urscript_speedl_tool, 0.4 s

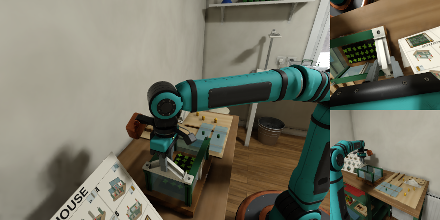R -12 431 443, 0 100 0, -42 0 -91, 31. Camera 620, -2 47 88, 100 4 0

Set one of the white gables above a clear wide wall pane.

speedl(in_tool([0.001, 0.001, 0.008, 0.00, 0.00, 0.00]), a=5)
rq_move(255)
